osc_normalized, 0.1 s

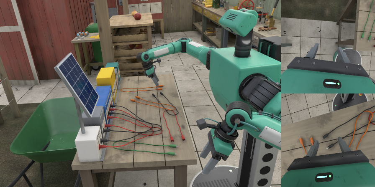R 395 -473 949, -42 8 -91, 21 98 0, 66. L 397 448 1034, 41 -10 -91, -25 -97 0, 66. Base. Camera 647 1039 1610, -8 -90 -44, -99 12 -8

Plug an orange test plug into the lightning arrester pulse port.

[0.000, 0.012, 0.006, -0.005, 0.001, 0.000, -0.21, 0.000, 0.013, -0.006, -0.004, 0.000, 0.000, -0.20, -0.007, -0.059, 0.000]
